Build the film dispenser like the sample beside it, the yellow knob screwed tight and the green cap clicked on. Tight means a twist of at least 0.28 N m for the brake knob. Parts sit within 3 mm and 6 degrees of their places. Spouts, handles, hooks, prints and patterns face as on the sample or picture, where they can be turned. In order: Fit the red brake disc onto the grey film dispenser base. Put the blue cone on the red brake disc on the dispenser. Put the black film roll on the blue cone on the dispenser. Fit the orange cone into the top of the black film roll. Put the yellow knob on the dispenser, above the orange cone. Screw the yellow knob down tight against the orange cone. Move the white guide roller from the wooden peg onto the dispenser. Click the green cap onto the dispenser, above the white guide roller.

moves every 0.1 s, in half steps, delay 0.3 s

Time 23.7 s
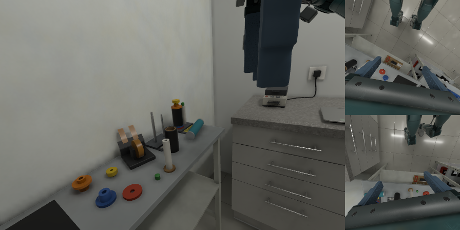C519 R558521359499600500469500405110e626467391 L526508295500600500470500405110e514466221

hold
B501499499
B505495496
B510490493
B514485489
B519481485
B523476482
B526473479
B529469476
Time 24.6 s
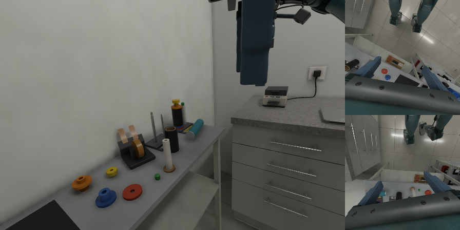C519 R558521366499600500467500406110e626467398 L524508303500600500467500405110e509466232

B532467474
B534464473
B535463472
B536462471
B537462471
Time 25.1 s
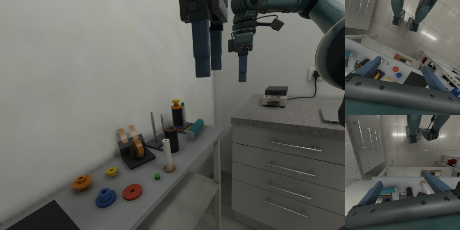C519 R557521390499600500459500409110e628467417 L518508330500600500459500409110e496466263

B536462471
B535463472
B533465473
B531468475
B528470477
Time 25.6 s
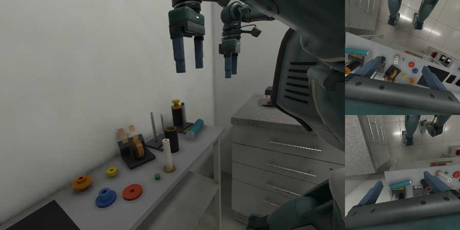C519 R559521421500600500449500414110e633467440 L513509366500600500450500414110e485466301

B525474480
B521478483
B517482486
B513487490
B508492494
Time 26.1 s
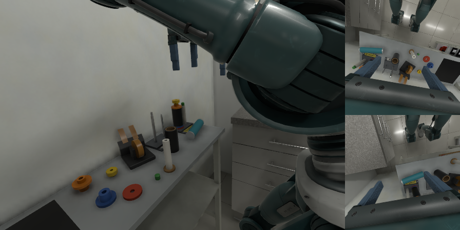C519 R563521446499600500442500419110e638467457 L513509395500600500442500418110e479466330

hold
hold
hold
hold
hold
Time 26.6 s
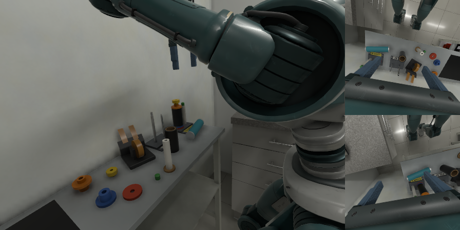C519 R565521453499600500440500420110e639467461 L513509403500600500440500420110e478466337

hold
hold
L490514491501496502474
L478532480504490507500
L465552467507484512500
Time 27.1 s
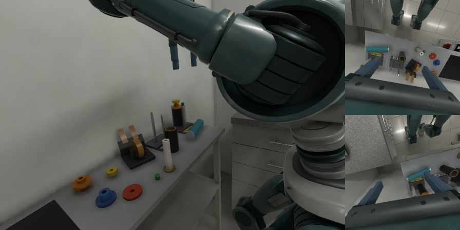C519 R565521453499600500440500420110e639467461 L513508403500600500440500420110e478466337

L455564458511480515500
L448572452511478515500
L446576452510478517500e476522440
L448576452508478518500e482518446
L449574450508476518500
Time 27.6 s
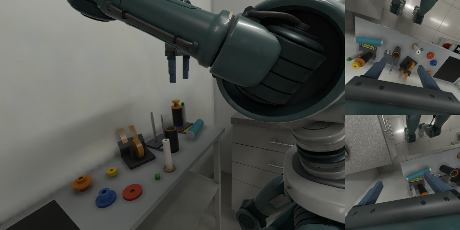C519 R565521453499600500440500420110e639467461 L503523394489599506453500412084e471470325

L449574450506476518500
L447576450505476520500
L446578452505476520500
L448576452503478519500
L449576450503478521500
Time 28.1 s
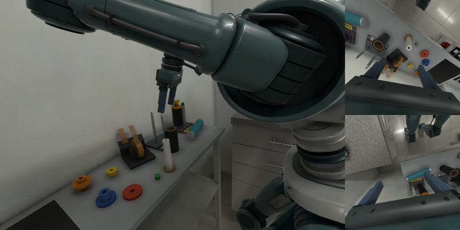C519 R565521453499600500440500420110e639467461 L489543380470595508473500404084e467478312

L447574450503476521500e489534485
L446574452501476521500e490536491
L446576452501476521500e489542493
L446576452501476521500e491552496
L447576450499478520500e490570483
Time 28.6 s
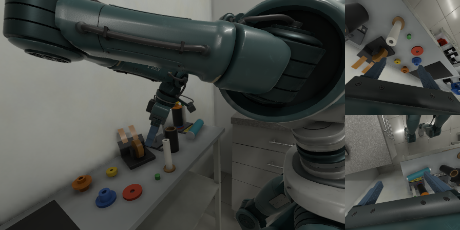C519 R565521453499600500440500420110e639467461 L476562368453588503493500400084e464486307

L450572453497480520500
L453566457498480518500
L465550469499484514500
L479532478498490510500
L488516489
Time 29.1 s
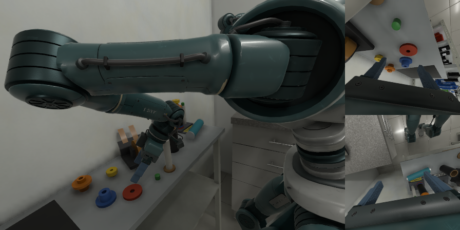C519 R565521453499600500440500420110e639467461 L461584354437577490516500401084e461503305

L497504497500498500500
L500500500
hold
hold
L500516502500500500490
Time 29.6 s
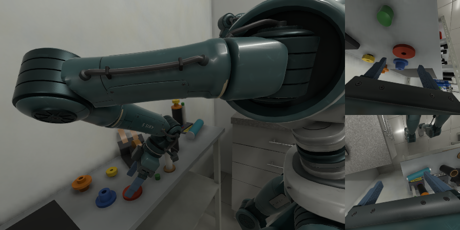C519 R565521453499600500440500420110e639467461 L458589351435575486521500402084e461506305

L499532504502500500500
L500536502
L500528500
L500516500
hold
hold
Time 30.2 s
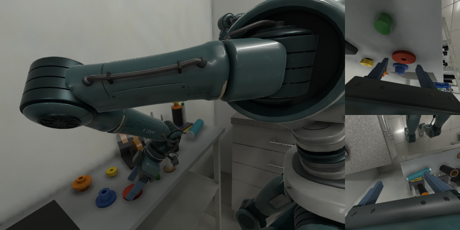C519 R565521453500600500440500420110e639467461 L458594352435575487521501402074e461509307

L500500500500500500479
hold
hold
hold
hold
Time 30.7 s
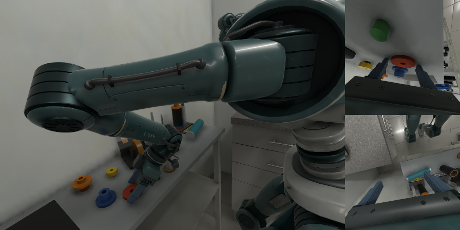C519 R565521453499600500440500420110e639467461 L458596352435575487521501402069e461511307

hold
L500500500500500500491
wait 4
L500478500
L501450502
L502424515500504498500
L504410532499510498500
L508412558499518496500
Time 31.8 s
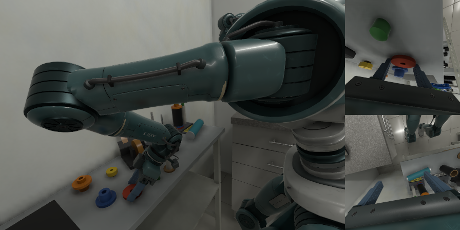C519 R565521453500600500440500420110e639467461 L458594352435575487521501402061e461510307

L511426579500526494500
L514440594500532492500
L514450602500536494500
L515456605501536496500e507466553
L515456605501536496500
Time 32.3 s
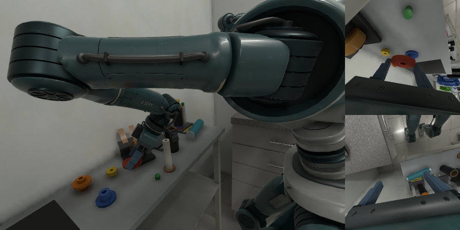C519 R565521453500600500440500420110e639467461 L460573363436577495508500400061e462497307

L515454605503538497500
L515456605502538499500
L514456602501538502500
L515454605503538505500
L515454605505536505500
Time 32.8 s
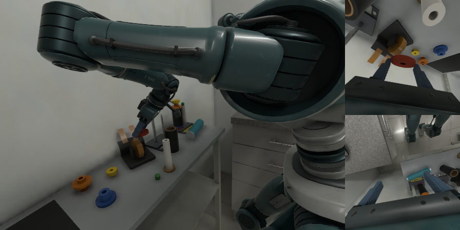C519 R565521453500600500440500420110e639467461 L464560391442580516474501403061e463489320

L516458603505536505500
L514472594505532505500
L511490579504526507500
L506514549503518505500
L502530523
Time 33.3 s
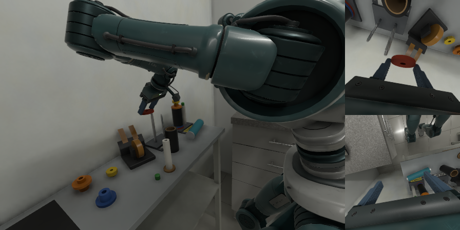C519 R565521453500600500440500420110e639467461 L468547422449577539440501420061e468485335

L500524506502502500500
hold
hold
hold
hold
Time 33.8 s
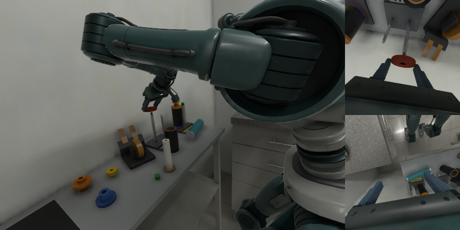C519 R565521453500600500440500420110e639467461 L469551432452575546432501427061e468488339

L500512498
L502524499
L502532500e500508506
L502538500
L500550500
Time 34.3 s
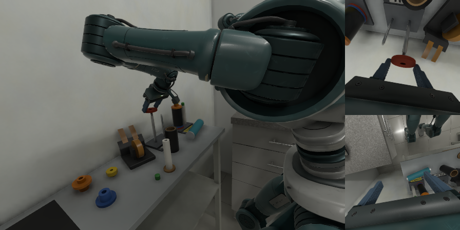C519 R565521453499600500440500420110e639467461 L470554431452574546432501427061e468489340

L500566500
L500578500
L500584500
L500586500
L500586500
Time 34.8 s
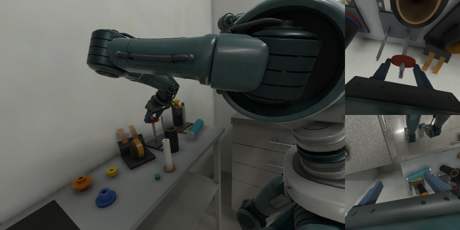C519 R565521453499600500440500420110e639467461 L470569432452575546432501427061e468497343

L500574498
L502556499
L500542498
L500548498
L499548498
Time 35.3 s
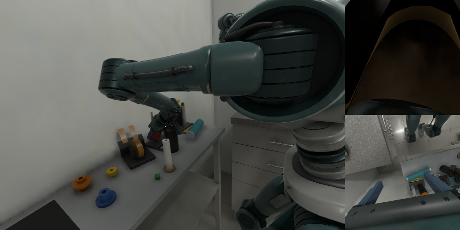C519 R565521453499600500440500420110e639467461 L470586432452575546432502427061e469509346

L500546498504500509512
hold
hold
L497544495
hold
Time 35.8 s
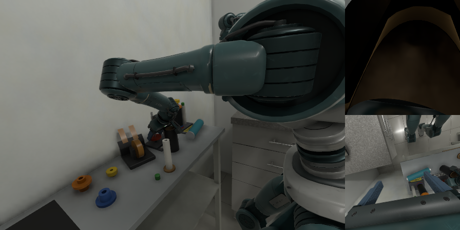C519 R565521452499600500440500420110e639467461 L470587432455578544432503426066e469509346

L496544493505500512500
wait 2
L503532486
L512520478
L517498473
L523474466
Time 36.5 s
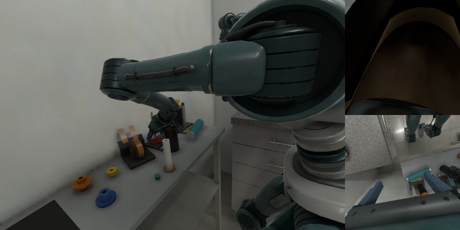C519 R565521452499600500440500420110e639467461 L471588432456578544432504427073e469509346

L530448456506498510500
L533430442504496507500
L525434426503490505500
L508448411501484502500
L488466400502478500500
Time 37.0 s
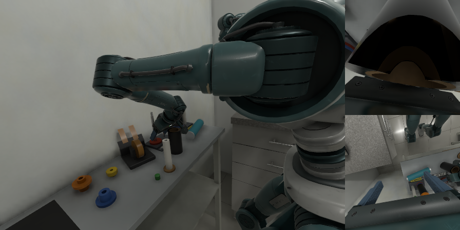C519 R565521453500600500440500420110e639467461 L478580422453576545433502426073e466503340

L472484398502474500488e484482432
L457500399500472502500e486492431
L447512405500470502500
L443522407500470500500
L440528411502472500500
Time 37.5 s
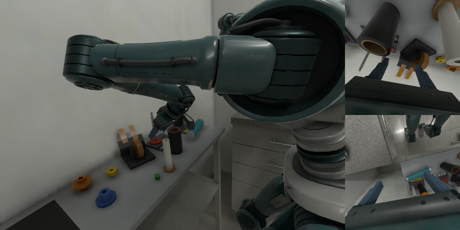C519 R565521453499600500440500420110e639467461 L477571400445574539445503417067e463498327

L437532414500472502500
L434532418500472502500
L433532420500472502500
L436534418502472500500
L441532423502472500500e513530433
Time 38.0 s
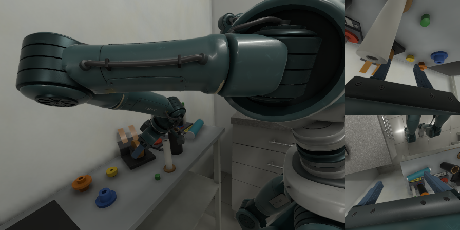C519 R565521453499600500440500420110e639466461 L462576376436573523468503405061e461502306

L444530428500474500500
L451526438500480502500
L461520451500484502500
L473514467500488500500
L483510477500492500500
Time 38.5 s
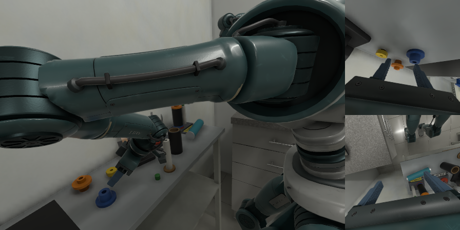C519 R565521453499600500440500420110e639467461 L444585353431573505496503400061e465508286

L493506488500496500500
hold
hold
hold
hold
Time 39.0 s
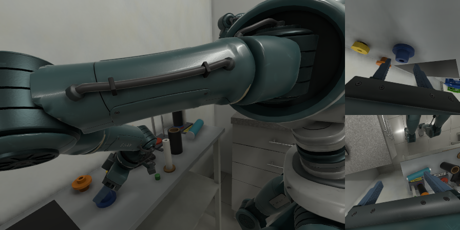C519 R565521453499600500440500420110e639467461 L438588346431572500503503400061e466509283

L499494504497500495490
L498494508496500491500
L500510508498500493500
L500526506499500496500
L500530502
L500524500
L502514500
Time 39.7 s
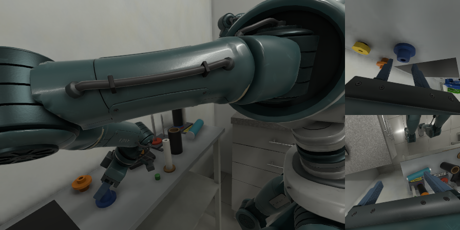C519 R565521453499600500440500420110e639467461 L438589348434575499503501400051e466509285

L500506500
hold
L500500500500500500481
hold
hold
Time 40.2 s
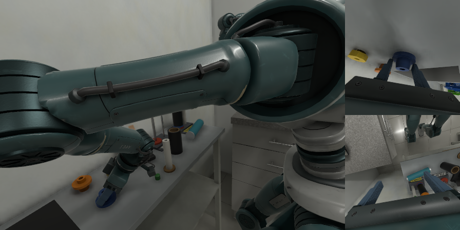C519 R565521453499600500440500420110e639467461 L438594348435576499504501400051e465510286

hold
hold
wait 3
L500478500
L501454502
Re502500500 L506432518499506498500e502466490
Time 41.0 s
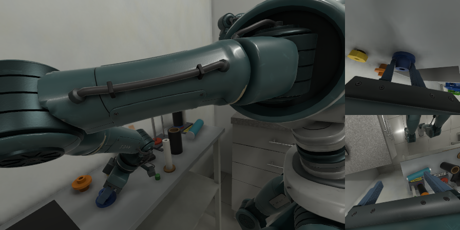C519 R565521453499600500440500420110e639467461 L438594348435576499504501400037e465510286

L513420538497514495500e500458498
L525428564496524491500e495464519
L533444582497532489500e491470537
L535452593499538489500e490468547
L534454595498540491500
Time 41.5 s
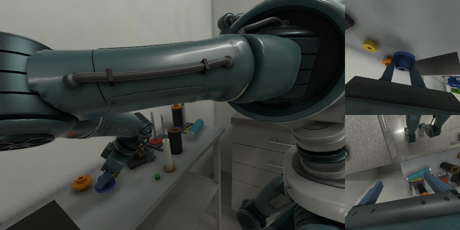C519 R565521453499600500440500420110e639467461 L440578353437578503496500400037e465502285

L536456596498540491500
L536456596500540494500
L536456596501542496500
L537458594503542497500
L536456596504542499500
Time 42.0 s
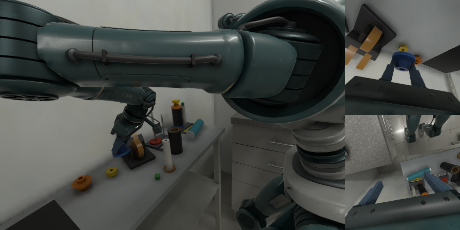C519 R565521453500600500440500420110e639467461 L450566378448583521462499408037e463494299

L536454596504540501500e502476552
L535456593506540501500e504476550
L535456593507540504500
L537456594509540506500
L537458594509538506500
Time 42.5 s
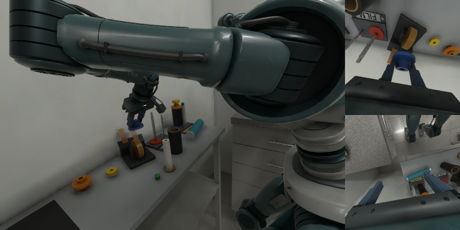C519 R565521453500600500440500420110e639467461 L459555401460583539432502426037e463490309

L531474582509534506500
L526494568509528506500
L516516543507516504500
L507528520503508503500
L503524505
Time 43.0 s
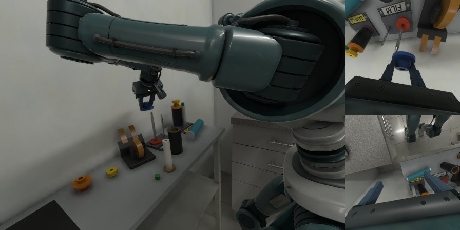C519 R565521453499600500440500420110e639466461 L468545426473578556411502455037e464487323

L500508500500500500500
hold
hold
hold
hold
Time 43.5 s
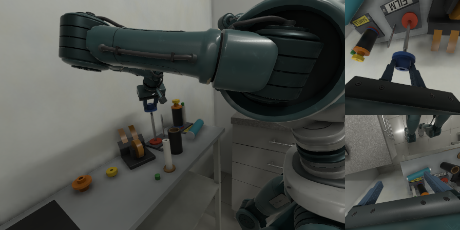C519 R565521453499600500440500420110e639467461 L470549432476576561407501462037e464490328

L500512498
L500524498
L500532498
L500534500
L502546500
L500560500e498530510
L500574500e498538510
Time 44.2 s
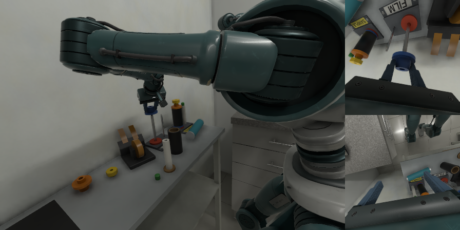C519 R565521453499600500440500420110e639467461 L470554432476576561407501462037e464494328

L500580500e499544512
L500584500
L500582500
L500568498
L500554498
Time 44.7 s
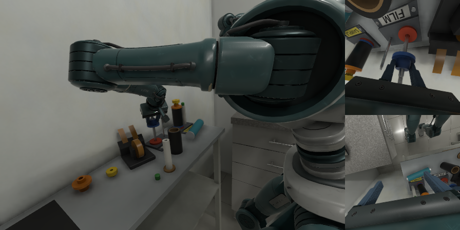C519 R565521453499600500440500420110e639467461 L470572432476576561407501462037e463505331

L500538500
L500526500
hold
L500504500500500500512
hold
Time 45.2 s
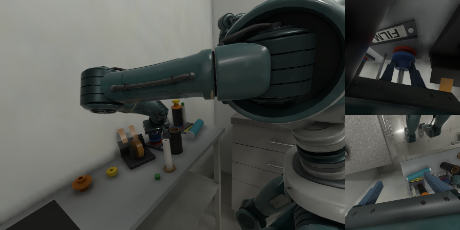C519 R565521453499600500440500420110e639467461 L470588432476576561407501462037e464514333

hold
hold
hold
hold
L504484491
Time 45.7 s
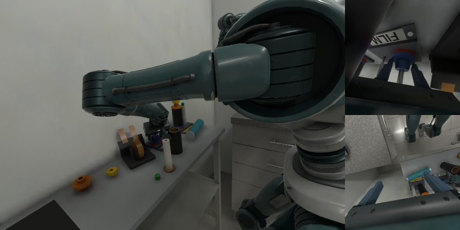C519 R565521453499600500440500420110e639467461 L470589432476576561407501462049e464514333

L509466480
L518446467495498497500
L529434460485496492500
L540430454474492489500
L550432455465490485532
L556438456455490481500
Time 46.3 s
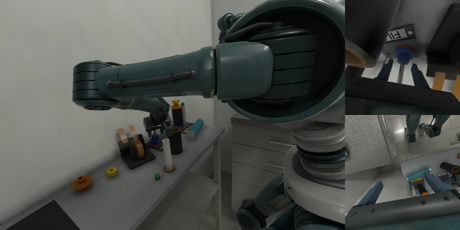C519 R565521453500600500440500420110e639467461 L474578426477579557408502461049e463506329

L560444459452488478500
L559452461452488476500
L556462465457488475500
L545488470464492479500
L534514480475494485500
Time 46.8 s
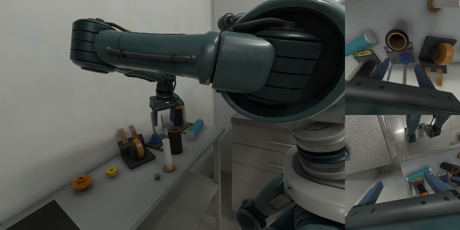C519 R565521453500600500440500420110e639467461 L489562414489597521413501451077e466490335

L519530488486496490500e505514522
L507532496493498496500e503508513
L502522499e500506506
hold
hold
